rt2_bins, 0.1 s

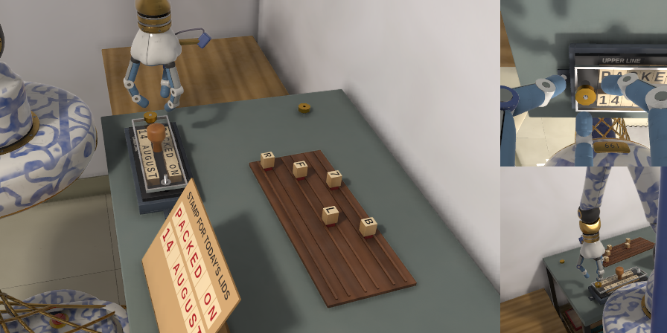R 357 85 892, -1 1 -100, -50 -87 0, 40, tips 0 -28 147, 24 14 146, -24 14 146. Base. Camera 242 -929 1499, 23 76 -61, 96 -27 3

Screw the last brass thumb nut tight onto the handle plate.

0 136 129 130 128 128 157 182 128 128 128 128 128 128 128 128 128 128 128 128
